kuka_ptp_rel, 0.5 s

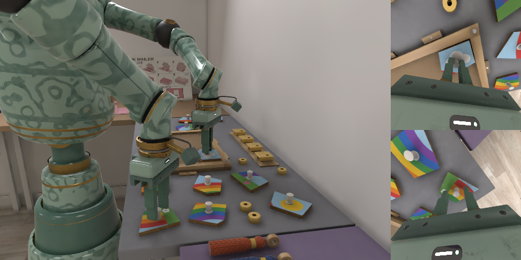R joints 78 80 -122 121 73 -60 101, 268 -386 34, -1 0 -100, -52 -86 0, 36. L joints 80 -13 -115 60 109 -75 63, 426 -100 48, -1 -1 -100, -56 -83 1, 14. Torso joints 373. Base. Camera 266 -912 357, 15 95 -29, 99 -16 -1

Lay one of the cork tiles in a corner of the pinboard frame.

R: PTP_REL {A1 -0.59, A2 -0.65, A3 -0.09, A4 -0.87, A5 -0.48, A6 0.86, A7 -0.07}
R: GRIP(0.0)
L: PTP_REL {A1 -1.15, A2 -0.58, A3 -0.01, A4 -2.03, A5 -0.30, A6 0.24, A7 -1.31}
L: GRIP(35.5)
